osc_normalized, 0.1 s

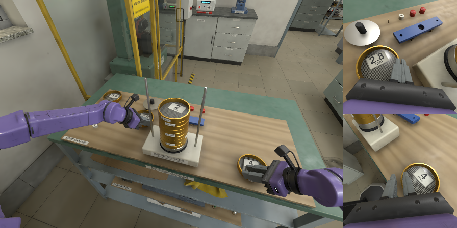R 425 -208 913, 42 57 -70, 81 -59 0, 20. L 614 210 893, 50 -50 -70, -71 -71 0, 2. Base. Camera 131 14 1434, 71 12 -69, 17 -99 0

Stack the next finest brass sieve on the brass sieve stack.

[0.000, 0.000, 0.000, 0.000, 0.000, 0.000, 0.58, -0.006, -0.001, 0.087, 0.000, 0.000, 0.000, 1.00, 0.000, 0.000, 0.000]
